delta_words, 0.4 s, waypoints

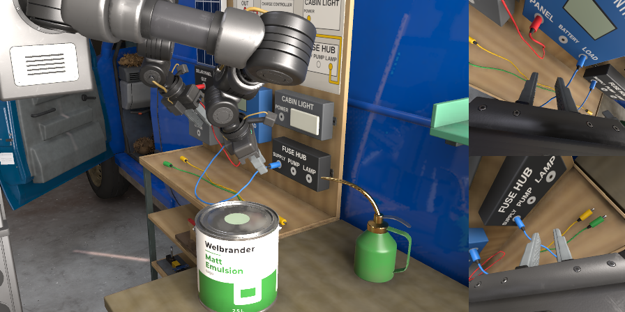R 61 413 1132, 44 80 40, 11 39 -91, 24. L -89 358 1335, 56 76 32, 73 -27 -63, 31. Base. Camera 1387, 0 33 95, 100 1 0

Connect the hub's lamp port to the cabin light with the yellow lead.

R left 4 down 17 near 36 tipnear 10 cw 26 tipleft 2 L left 90 down 32 away 52 tipnear 2 ccw 25 tipleft 16 B500500500
